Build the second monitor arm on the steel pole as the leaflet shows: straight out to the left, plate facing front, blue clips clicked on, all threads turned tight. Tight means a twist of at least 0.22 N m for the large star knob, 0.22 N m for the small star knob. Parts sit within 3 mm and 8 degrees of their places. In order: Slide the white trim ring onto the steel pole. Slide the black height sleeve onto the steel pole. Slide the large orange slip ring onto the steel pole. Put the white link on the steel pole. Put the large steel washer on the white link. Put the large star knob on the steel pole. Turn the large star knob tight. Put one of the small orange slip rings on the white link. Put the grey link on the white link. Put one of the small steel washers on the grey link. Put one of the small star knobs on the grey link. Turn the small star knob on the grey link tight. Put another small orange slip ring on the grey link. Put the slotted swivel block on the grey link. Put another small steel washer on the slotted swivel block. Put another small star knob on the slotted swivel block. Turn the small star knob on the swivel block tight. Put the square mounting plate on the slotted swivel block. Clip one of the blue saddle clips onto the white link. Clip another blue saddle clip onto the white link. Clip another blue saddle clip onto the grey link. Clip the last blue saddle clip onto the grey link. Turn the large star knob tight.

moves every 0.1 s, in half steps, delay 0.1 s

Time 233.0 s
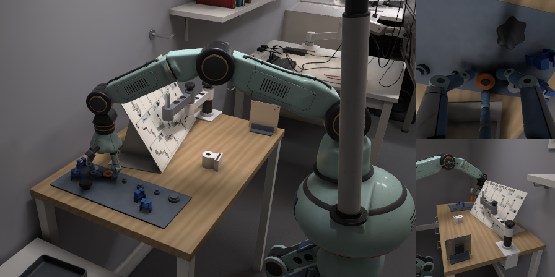C529 R429682519500600500431500572044t500469646i526515647m474515647e509587512

Rt500505500i495497500m504498500
Rt500506500i495497500m504497500
Rt500506500i495497500m504497500
Rt500503500i497499500m504497500
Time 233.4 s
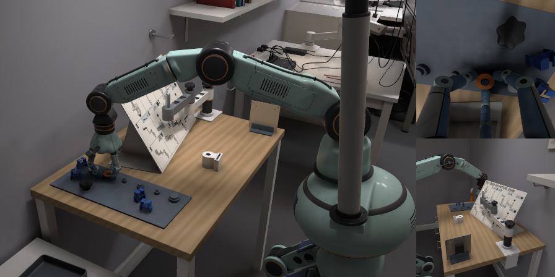C529 R429682519500600500431500572033t500475647i521512647m479513647e509587512

Rt500504498i495497497m505497498
Rt500507496i490494495m509495495
Rt500511495i487492493m513492493
hold
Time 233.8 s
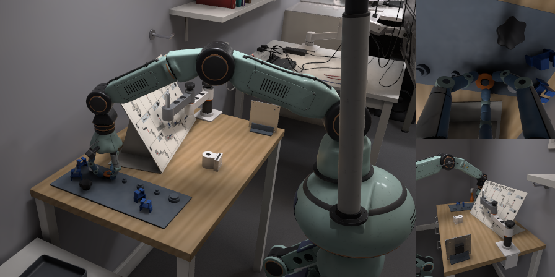C529 R429682519500600500431500572029t500477647i519511647m481512646e509587512

Rt500510496m511493495
hold
hold
R502480499
R506458495
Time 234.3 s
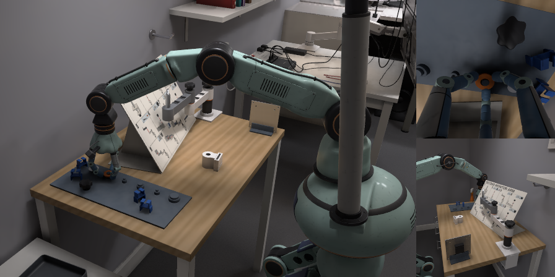C529 R429681519500600500431500572029t500477646i519511646m481512646e509586512

R518436489
R530422482
R539412480m510492494
R543408483
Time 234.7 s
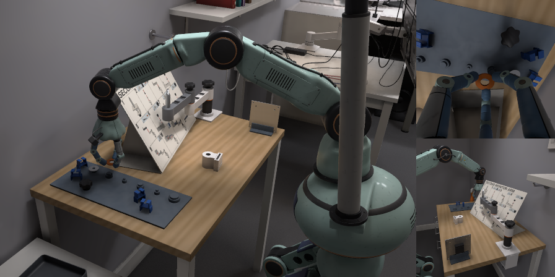C529 R433667516499600500431499572029t500477646i519511646m481512646e513576511

R545408495
R547408510
R548416529
R545422545
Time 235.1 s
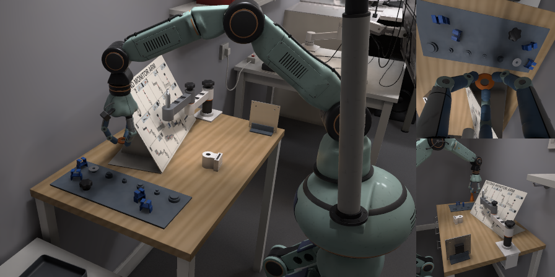C529 R445645517499600500431499572029t500477646i518511646m481511646e527555511

R544428561i489492494m510492495
R541438571
R542444575
R541444579
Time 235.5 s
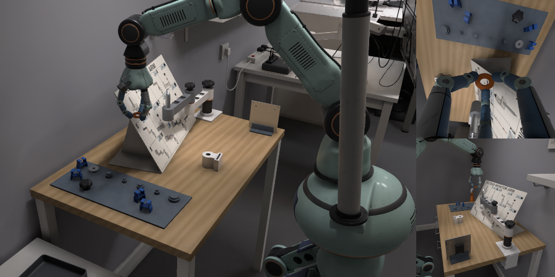C529 R453633530499600500431500572029t500476646i518511646m481511646e535548515

R540444581
R540446581i490492495
R543450580
R543460580
